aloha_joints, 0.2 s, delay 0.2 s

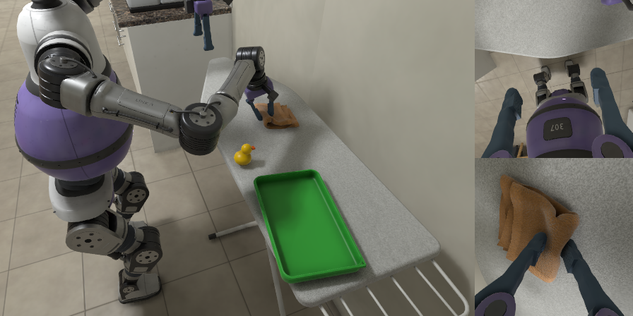R joints 72 36 -72 88 -117 87 -37, 594 -211 914, 26 -2 -96, -96 7 -26, 23. L joints 112 1 -87 77 -69 98 -102, 441 -60 1132, 0 0 -100, 0 -100 0, 100. Torso joints 229. Camera 176 -1045 1563, 26 69 -68, 93 -36 0
[1.952, 0.015, -1.518, 1.338, -1.211, 1.710, -1.783, 1.00, 1.257, 0.620, -1.261, 1.540, -2.046, 1.526, -0.642, 0.23, 0.229]

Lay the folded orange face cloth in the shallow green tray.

[1.951, 0.015, -1.518, 1.338, -1.211, 1.710, -1.783, 1.00, 1.310, 0.597, -1.237, 1.496, -1.962, 1.610, -0.672, 0.44, 0.229]
